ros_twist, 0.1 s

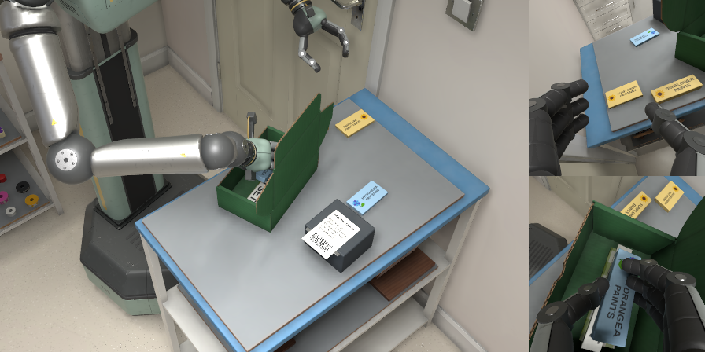R 474 27 896, -10 63 -77, 83 49 29, 19, tips 0 -18 144, 23 14 145, 0 18 146, -23 24 147. L 402 365 947, 83 -23 -50, -45 -82 -36, 66, tips 0 43 145, 23 -41 147, 0 -41 147, -23 -41 147. Base. Camera 1158 -767 2137, -41 47 -78, 76 65 0

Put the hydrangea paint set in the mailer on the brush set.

right_twist: {linear: {x: -0.001, y: 0.000, z: -0.121}, angular: {x: 0.00, y: 0.00, z: 0.00}}
right_gripper: {position: 0.004}
right_thumb: {thumb_x: 0.000, thumb_y: 0.000, thumb_z: 0.000}
right_index: {index_x: 0.000, index_y: 0.000, index_z: 0.000}
right_middle: {middle_x: 0.000, middle_y: 0.000, middle_z: 0.000}
right_ring: {ring_x: 0.000, ring_y: 0.000, ring_z: 0.000}
left_twist: {linear: {x: 0.000, y: 0.000, z: 0.000}, angular: {x: 0.00, y: 0.00, z: 0.00}}
left_gripper: {position: 0.066}
left_thumb: {thumb_x: 0.000, thumb_y: 0.000, thumb_z: 0.000}
left_index: {index_x: 0.000, index_y: 0.000, index_z: 0.000}
left_middle: {middle_x: 0.000, middle_y: 0.000, middle_z: 0.000}
left_ring: {ring_x: 0.000, ring_y: 0.000, ring_z: 0.000}
cmd_vel: {linear: {x: 0.000, y: 0.000}, angular: {z: 0.00}}
